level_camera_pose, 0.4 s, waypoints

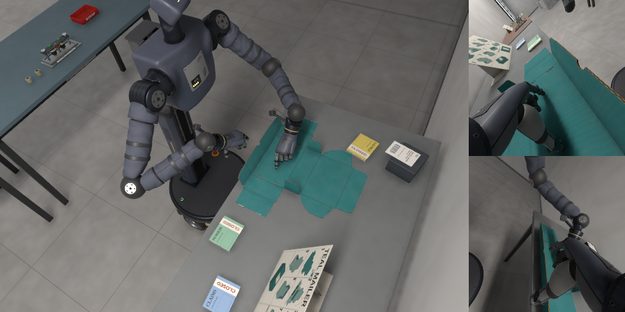R -97 1130 830, 15 98 10, 77 -18 61, 70, tips 15 -11 123, 15 105 124, 6 43 74, -10 40 66, -21 39 60. L 94 1242 841, 0 100 -1, 48 1 88, 72, tips 15 13 122, 15 -104 124, 6 -44 75, -10 -40 67, -21 -39 59. Base. Camera 1255, -8 82 57, 100 10 0
R476782458515598510577482561070t500500500i500500500m500500500r500500500l500500500 L523811460500600499548501588072t500500500i500500500m500500500r500500500l500500500 B500500500

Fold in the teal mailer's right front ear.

R479798449505600508559491580072t499499500m500500499 L523814461500600500548500588057t500494501i502513503
